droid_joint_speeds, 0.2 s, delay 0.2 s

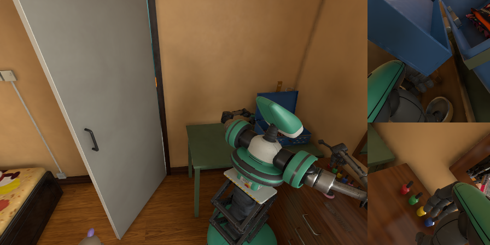R joints 111 82 -92 134 58 -73 64, 489 -267 164, 6 -1 -100, 99 -13 6, 35, tips 15 21 124, 21 71 125, 4 72 125, -13 72 121, -28 74 110. L joints 84 58 -84 50 140 -32 -63, 705 453 31, 32 -12 -94, -88 34 -34, 42, tips 15 -19 124, 21 -76 125, 4 -76 125, -12 -76 122, -28 -78 109. Torso joints 158. Base. Camera -808 -403 1080, 49 68 -54, 80 -60 -3

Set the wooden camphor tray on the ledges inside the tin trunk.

[0.00, 0.00, 0.00, -0.01, 0.00, 0.01, 0.00, 0.63, 0.000, 0.000, 0.000, 0.000, 0.000, 0.000, 0.000, 0.000, 0.000, 0.000, 0.000, 0.000, 0.000, 0.000, 0.000, -0.14, 0.31, 0.09, 0.32, 0.04, 0.03, -0.05, 0.55, 0.000, 0.000, 0.000, 0.000, 0.000, 0.000, 0.000, 0.000, 0.000, 0.000, 0.000, 0.000, 0.000, 0.000, 0.000, 0.000, 0.000, 0.000, 0.00]
